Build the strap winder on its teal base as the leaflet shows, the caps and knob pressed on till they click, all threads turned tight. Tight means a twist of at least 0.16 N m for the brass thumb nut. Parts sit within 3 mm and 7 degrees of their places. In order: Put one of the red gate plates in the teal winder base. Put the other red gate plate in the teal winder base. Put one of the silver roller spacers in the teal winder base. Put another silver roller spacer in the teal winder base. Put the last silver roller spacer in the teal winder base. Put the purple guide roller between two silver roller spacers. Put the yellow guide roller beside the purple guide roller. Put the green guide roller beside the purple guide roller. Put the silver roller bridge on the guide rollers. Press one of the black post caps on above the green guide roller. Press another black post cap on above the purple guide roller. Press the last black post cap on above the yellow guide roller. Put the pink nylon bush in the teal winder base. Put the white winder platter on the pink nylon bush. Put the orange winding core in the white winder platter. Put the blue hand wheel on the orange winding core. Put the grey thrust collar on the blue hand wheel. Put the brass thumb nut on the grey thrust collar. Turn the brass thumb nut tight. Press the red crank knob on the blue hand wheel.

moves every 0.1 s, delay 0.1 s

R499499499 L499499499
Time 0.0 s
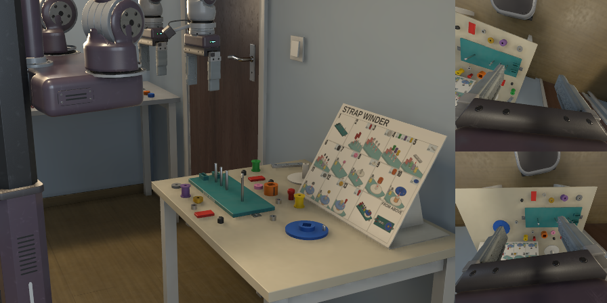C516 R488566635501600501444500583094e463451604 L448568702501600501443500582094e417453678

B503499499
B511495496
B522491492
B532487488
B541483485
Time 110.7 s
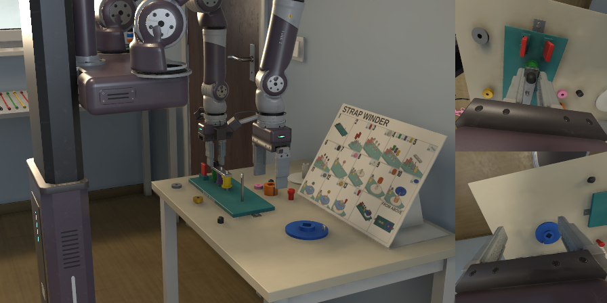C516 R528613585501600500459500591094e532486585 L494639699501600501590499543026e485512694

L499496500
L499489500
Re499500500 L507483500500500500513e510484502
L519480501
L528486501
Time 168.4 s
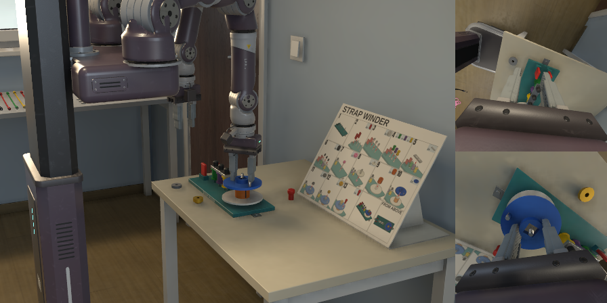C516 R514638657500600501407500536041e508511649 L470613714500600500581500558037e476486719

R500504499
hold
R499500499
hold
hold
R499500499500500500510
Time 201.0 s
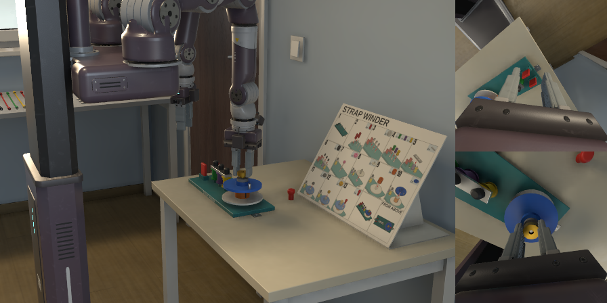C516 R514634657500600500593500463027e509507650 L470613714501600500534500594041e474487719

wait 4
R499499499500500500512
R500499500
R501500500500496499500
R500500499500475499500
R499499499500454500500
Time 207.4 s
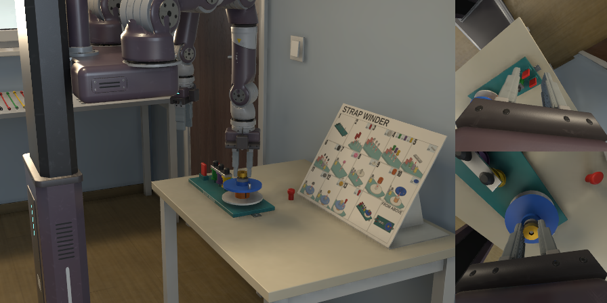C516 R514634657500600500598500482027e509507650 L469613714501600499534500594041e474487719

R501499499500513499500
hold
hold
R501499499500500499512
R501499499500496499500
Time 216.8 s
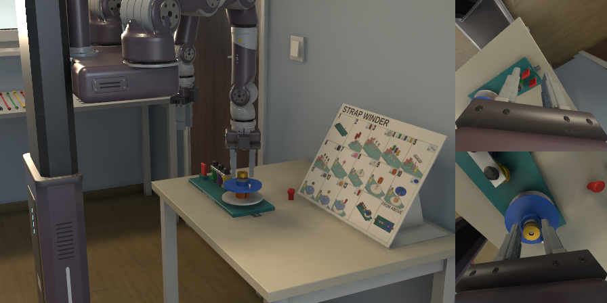C516 R514634658500600500600500503039e509507651 L469613714501600499534500594041e475487719

R500486498501497500500
R499490498500492500500
R499492498500490500500
R500492498500489500500
R502492498500486500500
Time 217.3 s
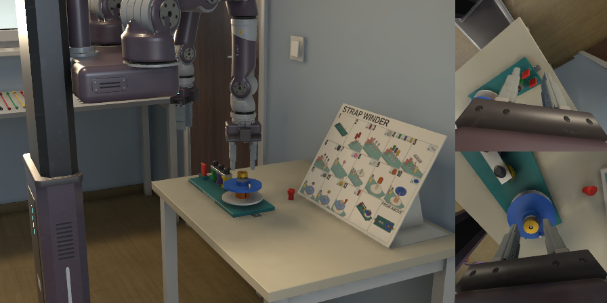C516 R514628658500600501599500512044e508502650 L469613714501600499534500594041e475487719

R505492499499481500500
R507492501499477500500
R510495502499474500500
R512499503499471500500
R513500504498469501500
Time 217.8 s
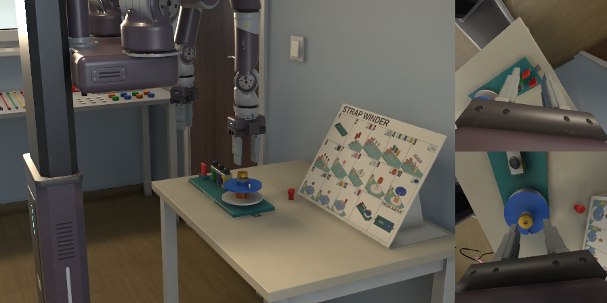C516 R518625658500600502585499553044e511498649 L469613714501600499534500594041e477487721

R513502504498469500500e500507493 Le491499492
R513503504497469499500e498509494
R512502502498467499500e499508494
R511503502500467500500
R512504503501468500500
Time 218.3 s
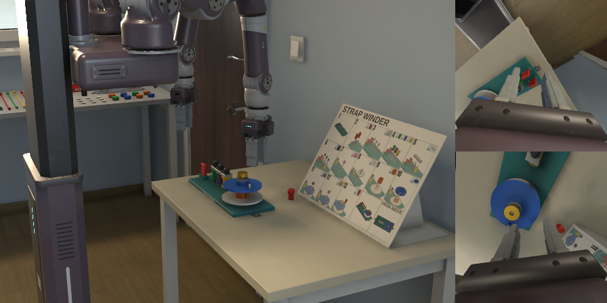C516 R525626660500600500545500589044e512501647 L469614714501600500534500594041e474487719

R513506504500469500500
R515509504500470500500
R523514507501476500500
R531521509501484500500
R535523510500492499500e511538493 Le505501504
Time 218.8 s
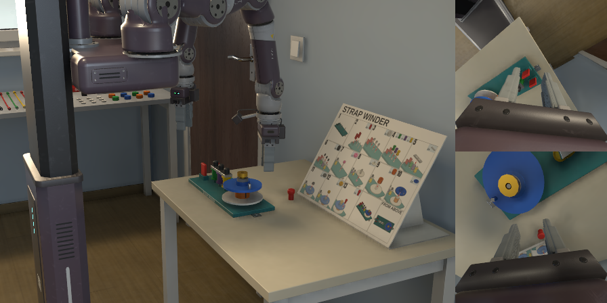C516 R536633664499600500488500599044e517513644 L469613714501600499534500594041e474487718

R534522510500497499500e509540493
R527516508
R517509505
R508504502
hold
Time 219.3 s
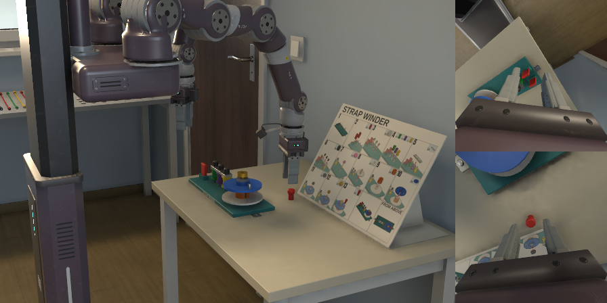C516 R550642668500600499482500598044e519529641 L470613714501600500534500594041e474487719

hold
hold
R500506499
R500513498501501500500
R499518497
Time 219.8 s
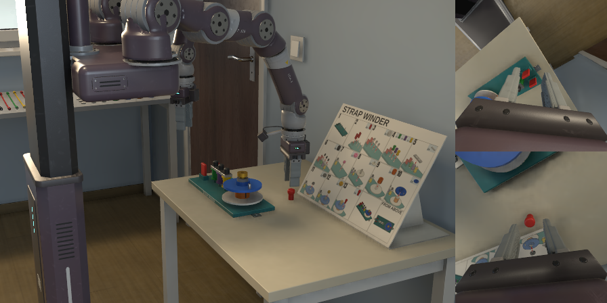C516 R550645668500600500483500599044e519530641 L469613714501600499534500594041e474487719

R499520498
R499516499
R499510500500500500460
R499504499500500500460
R499500499501500499471
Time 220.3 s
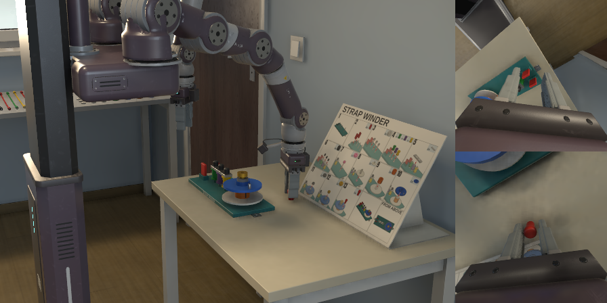C516 R550653668499600500484500599021e517541638 L469613714501600499534500594041e474487719

R500499499
R500498499500500500500
R499493499
R498485498500502500500
R491476492500508500500
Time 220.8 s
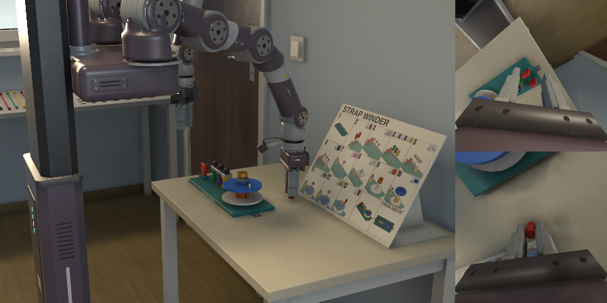C516 R550651668500600500484500599020e518540639 L470613714501600499534500594041e474487719

R482468485500515500500
R471466478500523500500
R464468472499528501500
R461470470499530501500
R461474469499530501500
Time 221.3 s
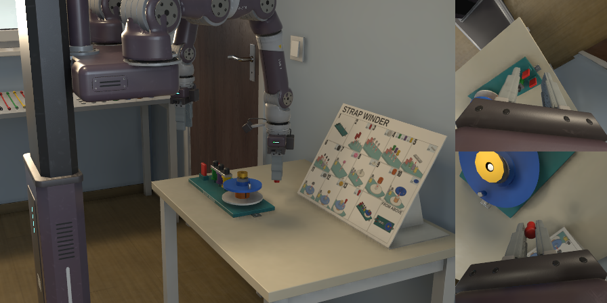C516 R537635658501600501522499598020e519514642 L469613714501600499534500594041e474487719

R464482470499526501500
R468490474500520500500
R478501483500513500500
R490509492500507501500
R497507497500503501500
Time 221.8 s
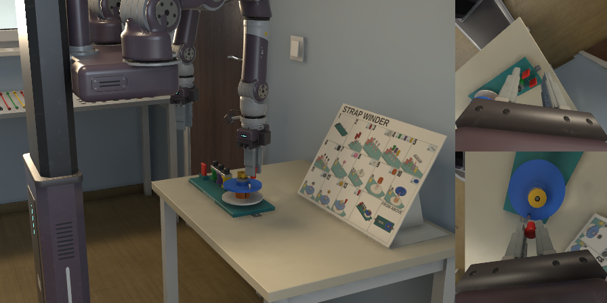C516 R521630646501600501557499582020e517502642 L469613714501600499534500594041e475487719

hold
hold
hold
R498500500
R497501501
R496502502
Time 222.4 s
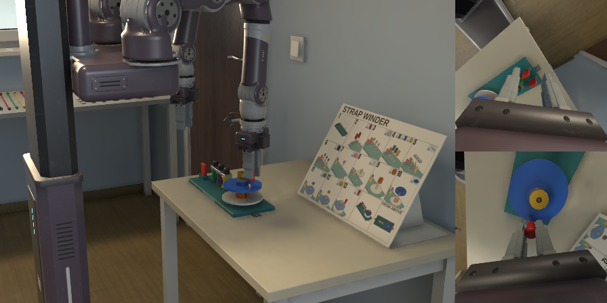C516 R520631646500600501558499582020e517504643 L469613714501600500534500594041e474487719

R496502502
R497501501
R499501500501500501500
R499503500
R499504499500500500500
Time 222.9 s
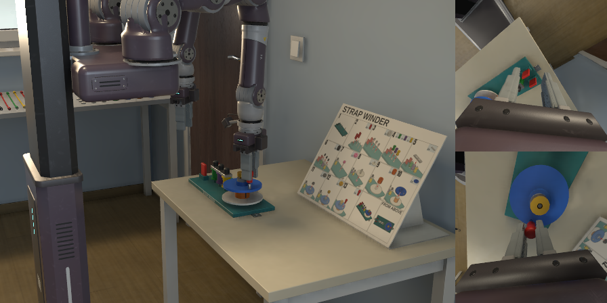C516 R519632647500600501558499582020e516505644 L469613714501600499534500594041e474487719

R499504499
R499504499
R500505499
R499506499
R500505499
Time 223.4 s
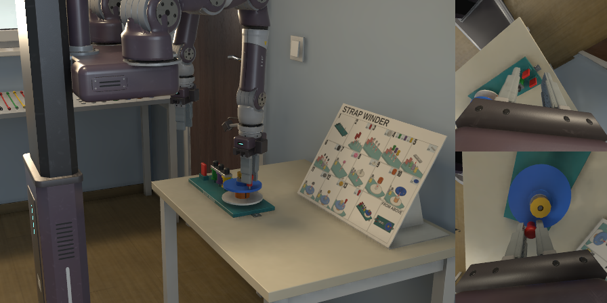C516 R519635647499600501558500582020e516508644 L469613714501600500534500594041e475487719

R500504499
R499504499
R499505499
R499507500
R499509500
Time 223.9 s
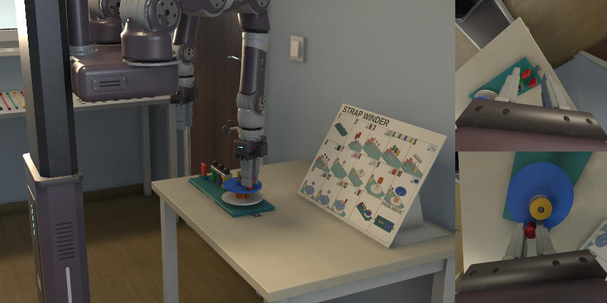C516 R519637647500600501558499582020e516510644 L469613714501600500534500594041e475487719

R499511500
R499513500
R500499500
R499499500
L500499500
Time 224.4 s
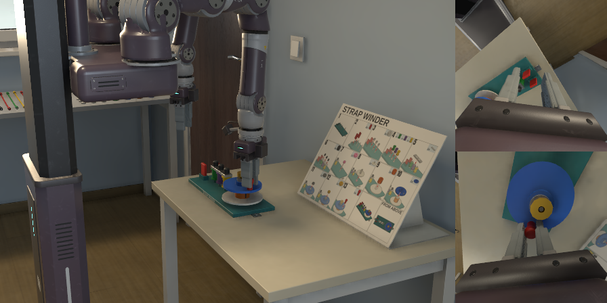C516 R519637647500600501558500582020e516510644 L469614714501600500534500594041e475487719

hold
hold
hold
R499499499
hold
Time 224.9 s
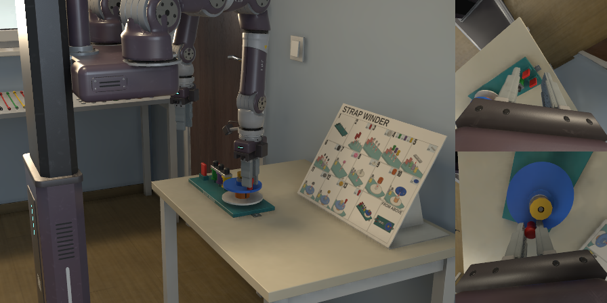C516 R519637647500600501558499582020e516510644 L469613714501600500534500594041e474487719

hold
hold
R499499499500500500511
hold
hold
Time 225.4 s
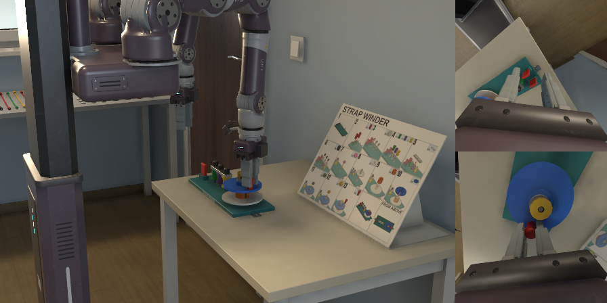C516 R519637647499600501558500581031e516510644 L469613714501600500534500594041e474487719

R500500499
R500498499
R499493499
R499486499
R499476499
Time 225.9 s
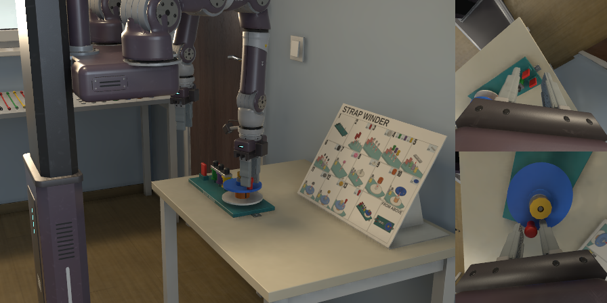C516 R519636647500600501558500582031e516509644 L469613714501600499534500594041e474487719

R499468499
R499466499
R499469498
R499476498
R499485498
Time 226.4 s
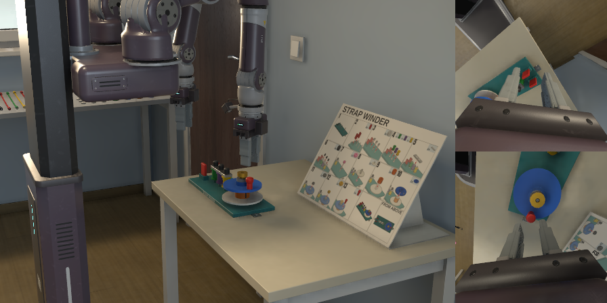C516 R519620647500600501558499582031e514493642 L469613714501600499534500594041e474487719

R499493498
hold
hold
hold
hold
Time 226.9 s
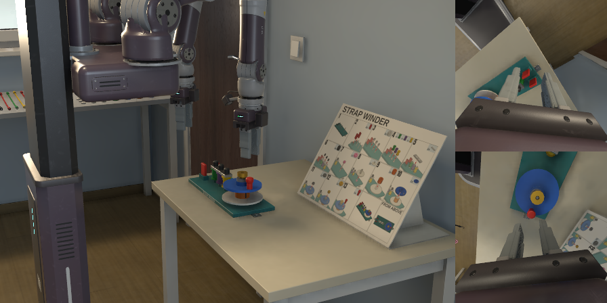C516 R519616647500600501558500582031e513489641 L469613714501600499534500594041e474487719

hold
hold
hold
hold
hold
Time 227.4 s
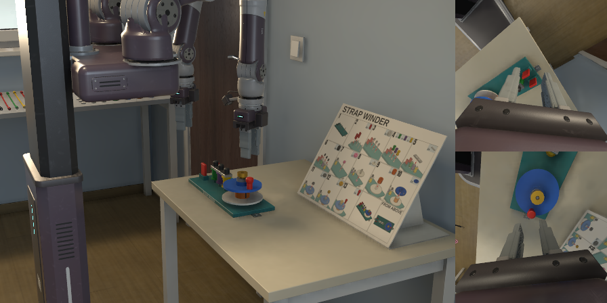C516 R519616647500600501558500582031e513489641 L469613714501600499534500594041e474487719

hold
hold
hold
hold
hold
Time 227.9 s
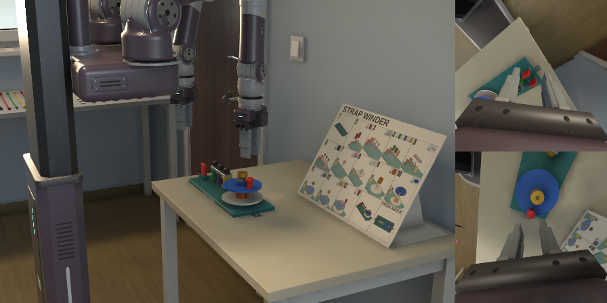C516 R519616647500600501558500582031e513489641 L469613714501600499534500594041e474487719

done
